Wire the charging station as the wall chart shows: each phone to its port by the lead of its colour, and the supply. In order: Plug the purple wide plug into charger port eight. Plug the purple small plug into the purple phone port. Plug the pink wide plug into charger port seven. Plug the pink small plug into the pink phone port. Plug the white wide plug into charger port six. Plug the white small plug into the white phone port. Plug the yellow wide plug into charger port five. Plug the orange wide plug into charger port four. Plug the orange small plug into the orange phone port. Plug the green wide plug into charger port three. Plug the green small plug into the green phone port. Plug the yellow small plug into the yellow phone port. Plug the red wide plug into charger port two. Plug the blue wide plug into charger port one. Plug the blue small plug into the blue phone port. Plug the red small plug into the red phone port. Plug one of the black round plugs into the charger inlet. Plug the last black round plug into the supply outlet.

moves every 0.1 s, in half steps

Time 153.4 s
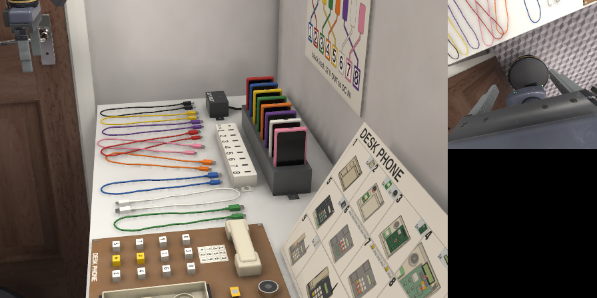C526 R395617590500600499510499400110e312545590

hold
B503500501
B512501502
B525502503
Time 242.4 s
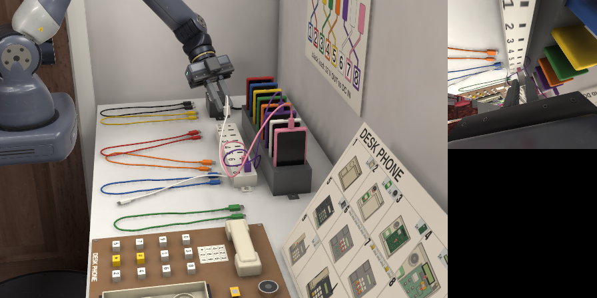C526 R505655609534569436591492541015e436544627

R529566477498546510500
R524560455500536506500
R518542445500520504500
R512524449500508502500
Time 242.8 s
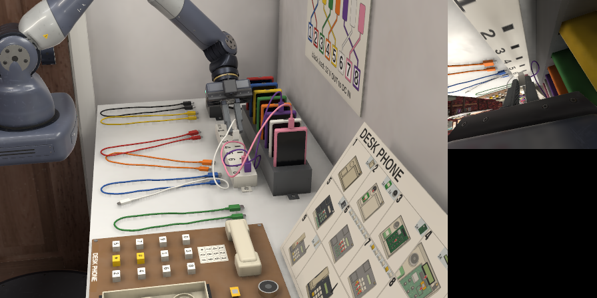C526 R510667600515570430598498519015e450559627

R506510460
R503502474
R499498486
hold
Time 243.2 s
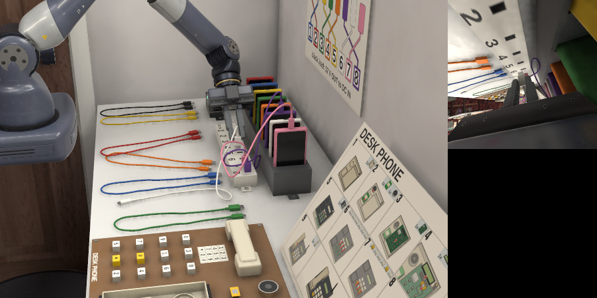C526 R511668595515570430598497518015e452560624

hold
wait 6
R500500496
R502500492
R502500490
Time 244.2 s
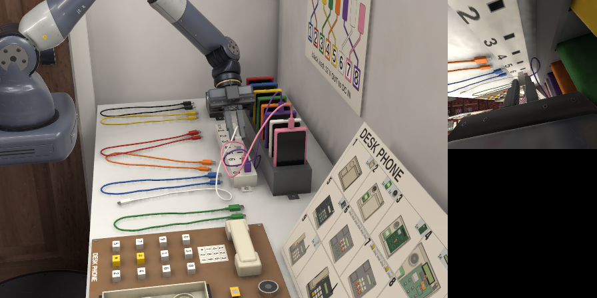C526 R512668594515570430598497519015e452560623

R502500490
R504500490
R504500490
R504500490
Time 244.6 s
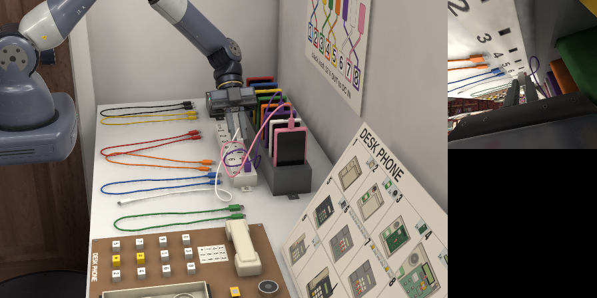C526 R512668593515570430598497518015e453560622

R504502490500500498500
R501502488
R501502488
R502502490
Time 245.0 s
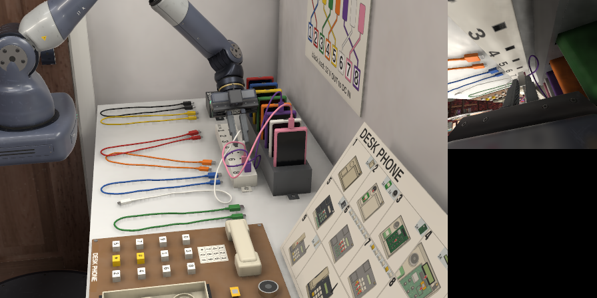C526 R514669590516570430598497518015e453561621

R502506494
R500508496
R500508498
R498508498
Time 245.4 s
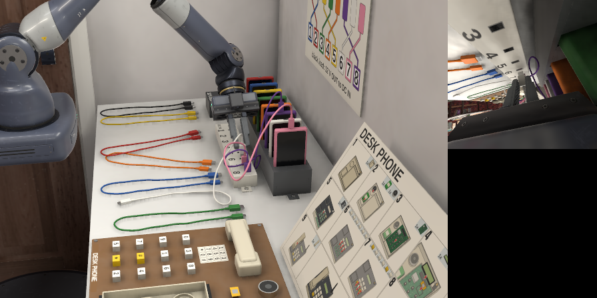C526 R514671589516570430598497518015e455562621

R498510500
R498510500
R500510500
R498512498
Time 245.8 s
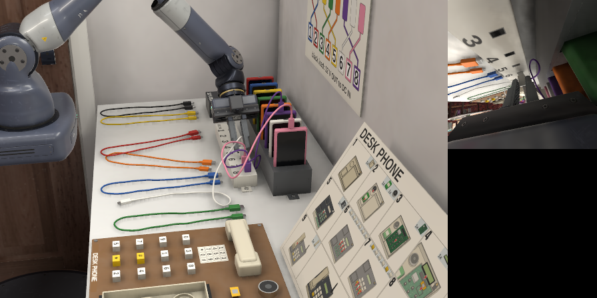C526 R514672589516569430598496518015e455564621

R500516498
R500520498
R500520498
R500520498
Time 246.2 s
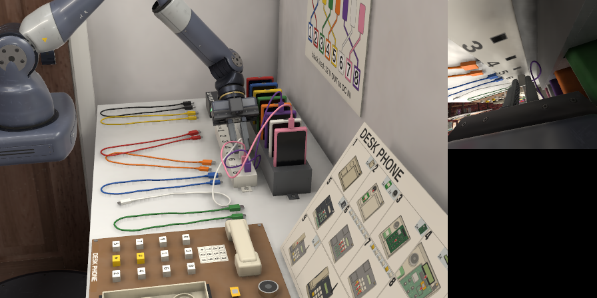C526 R514674589516569429598497518015e456565622

hold
R500500498502500500500
hold
hold
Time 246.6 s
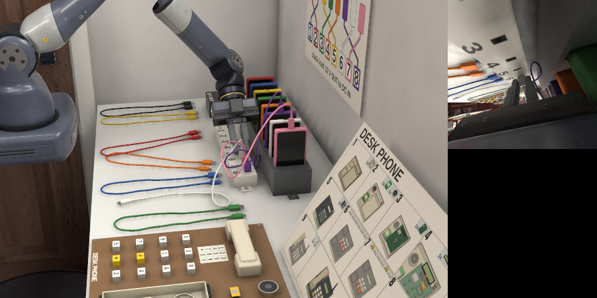C526 R514674589515569429598497518015e456565622

hold
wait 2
R500500498502500498510
hold
R500500498500500500500
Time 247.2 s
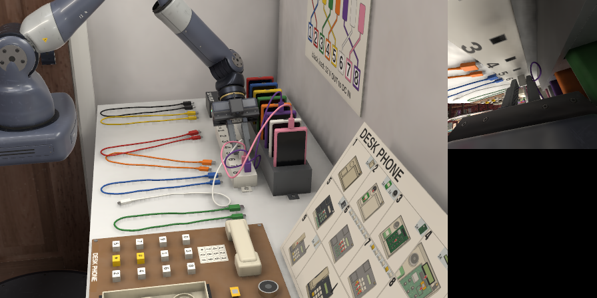C526 R514674589516569430598496518024e456565621

hold
hold
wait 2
R494488508500500500497
R491476520
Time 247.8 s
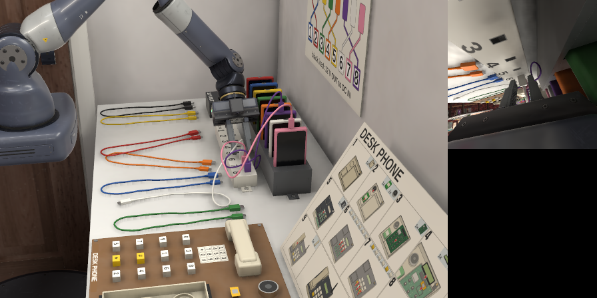C526 R514673590515569429598497518023e456564622

R484458541500496500500
R474440555500488502500
R465430560499476512500
R458430552497466524500
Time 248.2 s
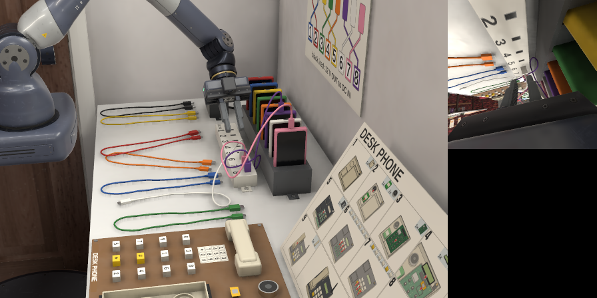C526 R509662601520569431596500528022e447555626

R449440524494464536500
R444456493492466544500
R443472469492470550500
R444482452494474552500
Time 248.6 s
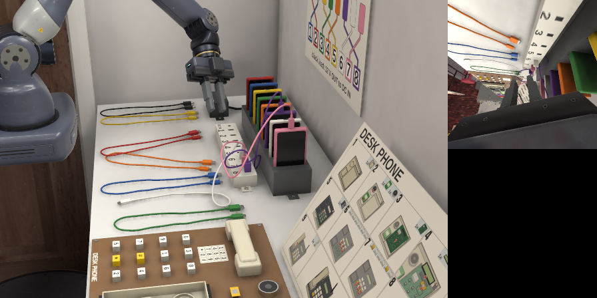C526 R497652602515572432581531550022e437545625

R445490442496476554500
R445494440498476554500
R445496440502476554500
R443496440506478554500
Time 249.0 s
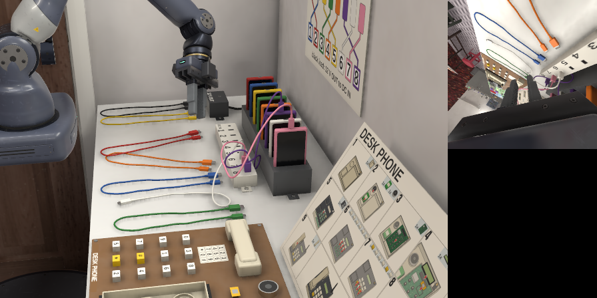C526 R486650589498573432552559562022e435541618

R443494440510478554500
R443494440512478553500
R443494438518478551500
R443496438522480549500
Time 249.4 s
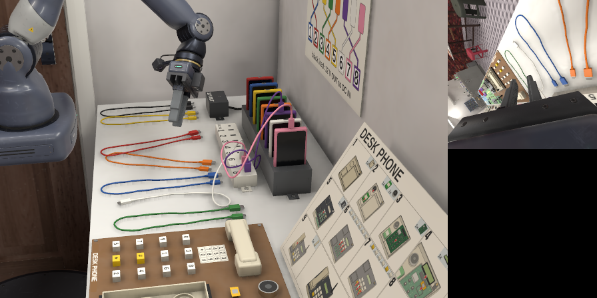C526 R473649576478575438515565574022e433539609

R443496440526480547500
R443496440528480547500
R443496440532480543500
R441502441538482542500
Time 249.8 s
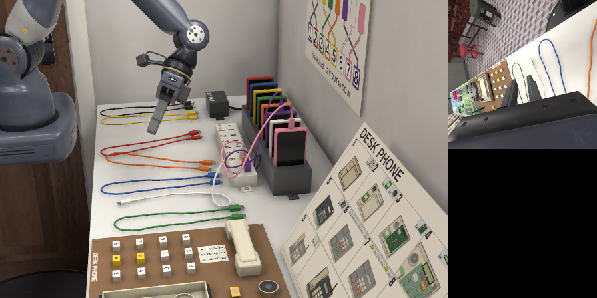C526 R461649563460577450483547586022e431538599

R443516444540484540500
R450534450542484536500
R460552464535488532500
R473566477529492529500
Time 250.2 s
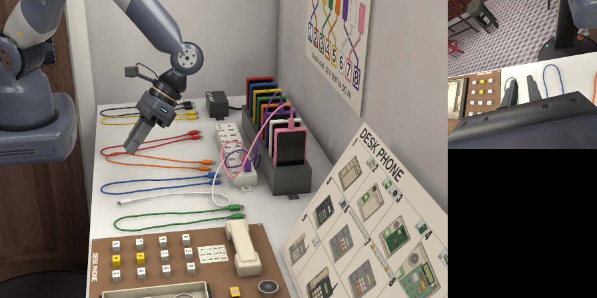C526 R450656553443575468464513593022e436544588

R485566489519494521500
R494556496509498512500
R498538500
R498524500
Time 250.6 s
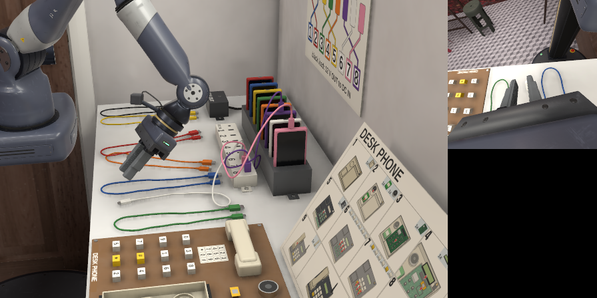C526 R448667551435571473462500592022e445554582

R498510500
hold
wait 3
R500500502
hold
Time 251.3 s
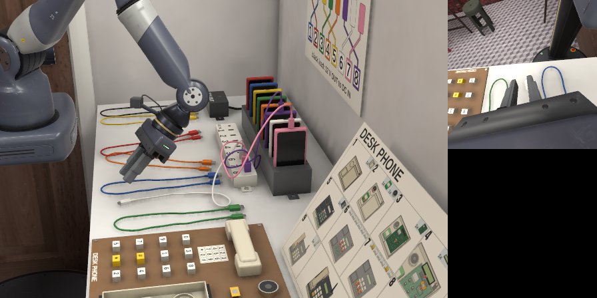C526 R448669551435571473462500592022e446555582

hold
hold
R498508500
R498518502
R498530502500498502500
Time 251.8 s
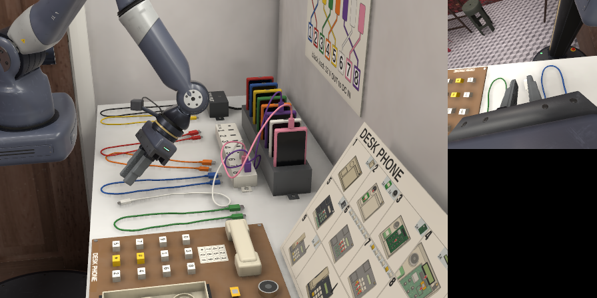C526 R448671551435571473462500592022e447556582

R496540502
R498542502
R498540502
R498532500
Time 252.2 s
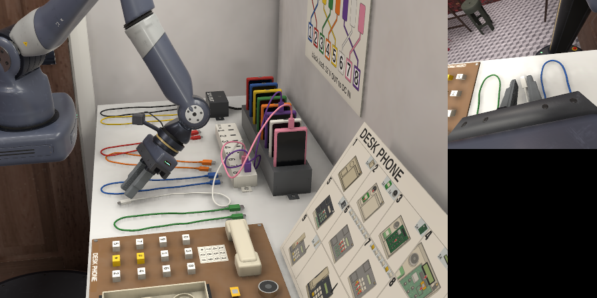C526 R448680552435571473461500592022e452563581

R498524500
R498516500
R498508500
R500504500
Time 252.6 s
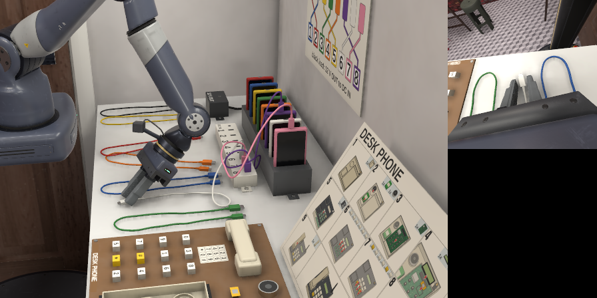C526 R448684552435571473461500592022e454565580

R500504500500500500478
hold
hold
hold
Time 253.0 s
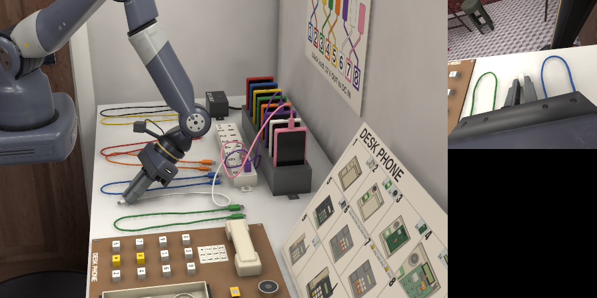C526 R448684552434570472461500592012e454566580

hold
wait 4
R498490500
R498472500500500498500
R498442500496502492500
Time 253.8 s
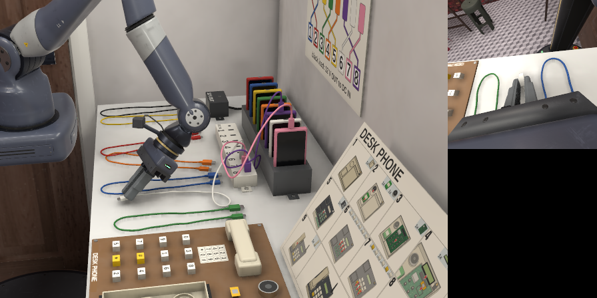C526 R448680552435571472461501592011e452563581

R502416500489506484500
R510402502477512477500
R518402503469518471500
R530412507463522468500
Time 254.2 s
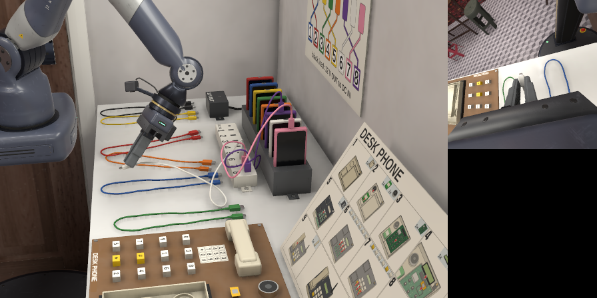C526 R451659552447577464473524593011e439546587

R542428510462524466500
R561440517462526464500
R573452521464524462500
R583462524466524459500
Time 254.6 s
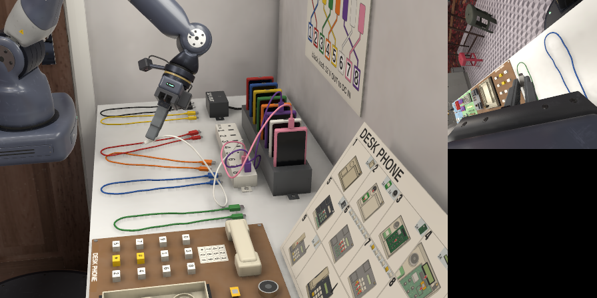C526 R465647556461578451501553585011e432539595

R585468526470526457500
R585472526472528457500
R583474526476528455500
R581474526478528455500
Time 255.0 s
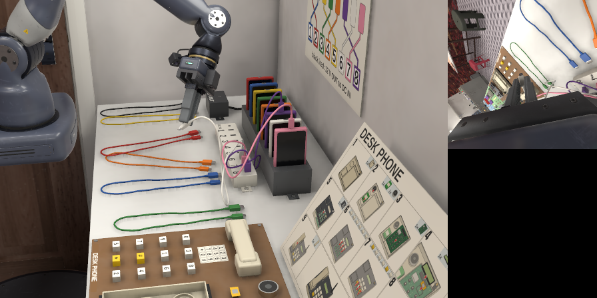C526 R482642561474578443533563571011e434540601

R581472526480528453500
R579472526482528453500
R579472526484530453500
R579474526486530453500
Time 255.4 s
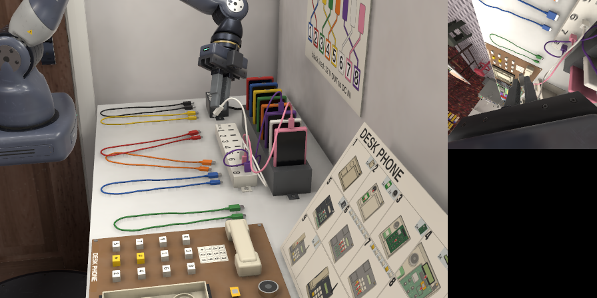C526 R500636567488576436567554551011e438543606

R579472526488530451500
R575472525492530450500
R575474525494530450500
R581476528496528450500
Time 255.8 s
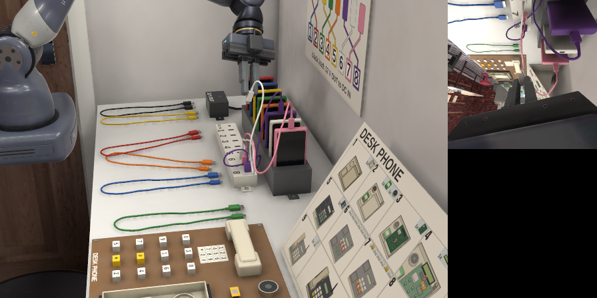C526 R520630574502573432594522526011e443547609

R587482530496524454500
R581504526498514466500
R567526521499506480500
R545540514500502490500
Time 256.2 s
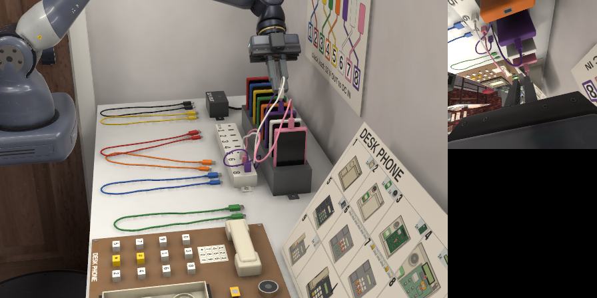C526 R535631579510571430599502517011e451556613

R522544507
R506534502
R502520500
R500508500
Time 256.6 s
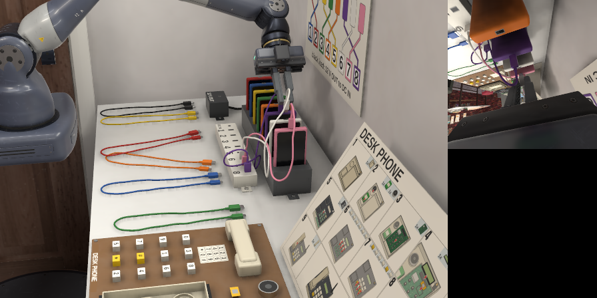C526 R538638580512571430599500517011e455561614

R498502498
hold
hold
hold
